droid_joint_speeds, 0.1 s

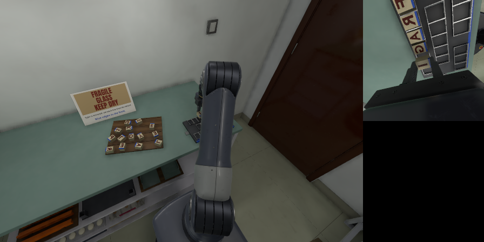R joints 32 49 66 5 68 -123, 527 -268 922, 0 9 -100, -100 1 0, 34. Torso joints 496. Base. Head -26 47. Camera 13 117 1522, 61 -31 -73, -45 -90 0

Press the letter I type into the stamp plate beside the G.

[0.00, 0.06, 0.04, 0.00, -0.10, -0.01, 0.78, 0.000, 0.000, 0.000, 0.00, 0.00, 0.00]
